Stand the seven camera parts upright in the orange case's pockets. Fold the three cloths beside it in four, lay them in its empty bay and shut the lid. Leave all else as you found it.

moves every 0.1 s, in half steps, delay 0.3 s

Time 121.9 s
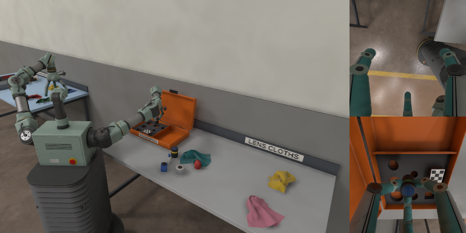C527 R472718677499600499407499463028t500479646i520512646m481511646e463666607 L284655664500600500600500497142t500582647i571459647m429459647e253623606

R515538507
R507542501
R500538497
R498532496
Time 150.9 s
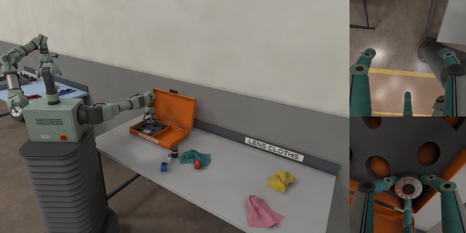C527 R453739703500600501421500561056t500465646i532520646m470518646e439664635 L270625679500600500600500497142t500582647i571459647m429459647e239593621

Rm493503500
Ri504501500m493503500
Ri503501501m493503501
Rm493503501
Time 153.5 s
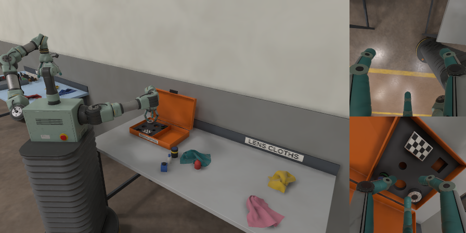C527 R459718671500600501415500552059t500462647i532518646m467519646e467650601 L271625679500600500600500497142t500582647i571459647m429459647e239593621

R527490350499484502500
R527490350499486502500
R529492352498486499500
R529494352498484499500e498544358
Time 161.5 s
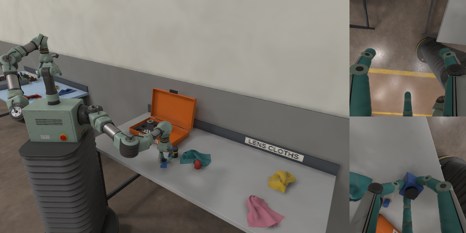C527 R487727551500600499400500509033t500483645i526513646m476513646e445665495 L270625679500600500600500497142t500582647i571459647m429459647e239593622

R449470612500474500500
R442486627500470500500e567504574
R438492632500470500500e571510587
R437494634500468500500e572512599
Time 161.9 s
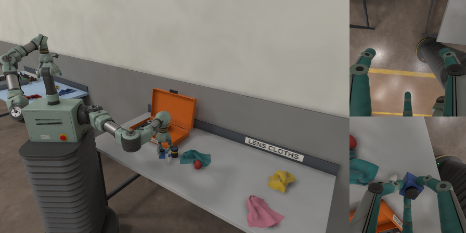C527 R484716557500600500400500503033t500483645i526513646m476513646e448660497 L270625679500600500600500497142t500582647i571459647m429459647e239593622

R435494635502468501500
R435494635502468501500
R435496635502468501500t500508496i480493492
R435496635501468498500e558498641
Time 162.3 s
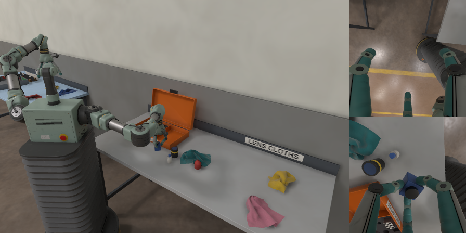C527 R474715580500600499401500485033t500483645i526513646m476513646e461661514 L271625679500600500600500497142t500582647i571459647m429459647e239593622

R437496637501468498500
R437494637503468500500
R438494635502468501500
R437494634502468501500
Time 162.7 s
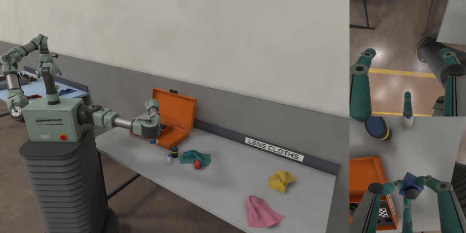C527 R464715602500600500405500468033t500483645i526513646m476513646e471660535 L270625679500600500600500497142t500582647i571459647m429459647e239593622

R435496635500468500500
R435496635500470500500
R435496635500470500500
R435494635503468500500
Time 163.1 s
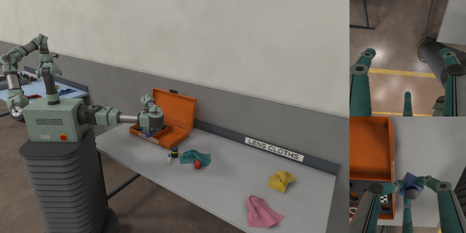C527 R455714623500600500412500452033t500483645i526513646m476513646e475656559 L270625679500600500600500497142t500582647i571459647m429459647e239593621

R435494635503468500500
R437496634503468500500e459482644
R438496632502470501500
R442498620503472500500i479494491m520494492
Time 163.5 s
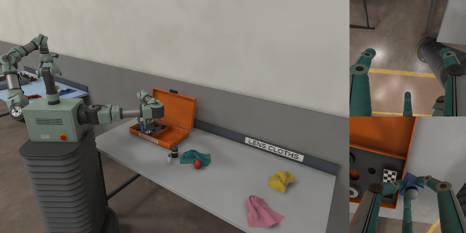C527 R445714645500600500421500438033t500483645i526513646m476513646e473653583 L270625679500600500600500497142t500582647i571459647m429459647e239593621

R449502605503474500500
R460512578503480500500
R473522553500486500500
R483532530
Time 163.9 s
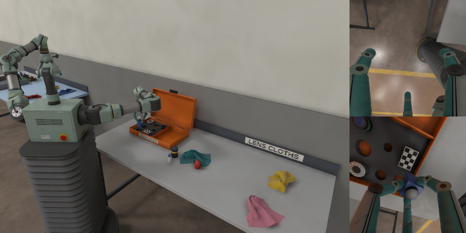C527 R436715665500600500432500426033t500483645i526514646m476513646e465651603 L270625679500600500600500497142t500582647i571459647m429459647e239593621

R490538515
R495542506
R498544503
R498540499
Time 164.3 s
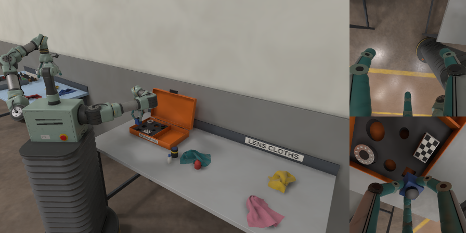C527 R432719674500600500438500421033t500483644i526514646m476513646e461653610 L270625679500600500600500497142t500582647i571459647m429459647e239593621

R498532499503500500500
R498520496t500507497i479493491m520495492
hold
hold
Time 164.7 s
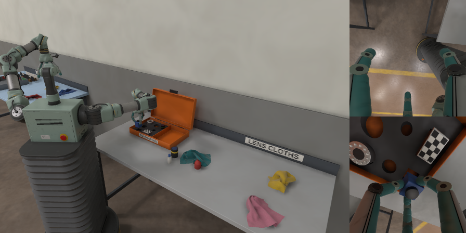C527 R432725675500600500439500421033t500483644i526514646m476513646e461655611 L270625679500600500600500497142t500582647i571459647m429459647e239593621

hold
hold
R497500498497500500500
R497502498
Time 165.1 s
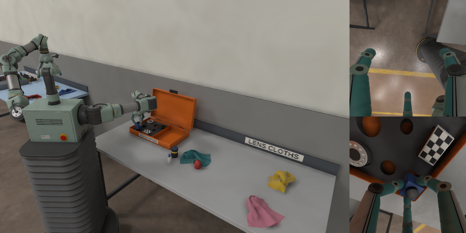C527 R432728675500600501439501421033t500483645i526514646m476513646e461657611 L270625679500600500600500497142t500582647i571459647m429459647e239593621

R495506496494498501500
R495508496494498501500m521495492
R495510496494498501500t500506498
R497512498496498502500
R497514498
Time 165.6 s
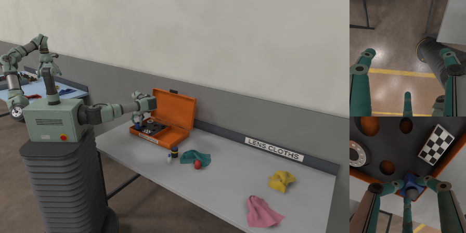C527 R432729675500600499439499421033t500483645i526514646m476513646e461657612 L270625679500600500600500497142t500582647i571459647m429459647e239593621

R497516498
R497518498
R498518499
R500518497t500506497
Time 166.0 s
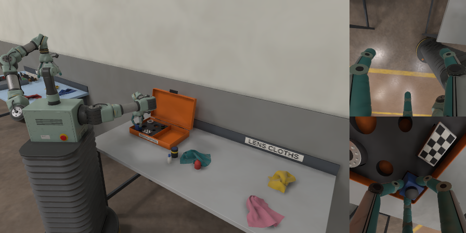C527 R431731674499600497440497420034t500483645i526514646m476513646e460659613 L270625679500600500600500497142t500582647i571459647m429459647e239593621

R500518497
R500518497
R497516498
R497510498
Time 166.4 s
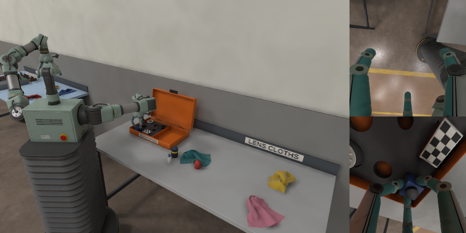C527 R431735674499600497440497420034t500483645i526514646m476513646e460660613 L270625679500600500600500497142t500582647i571459647m429459647e239593621

hold
hold
hold
hold
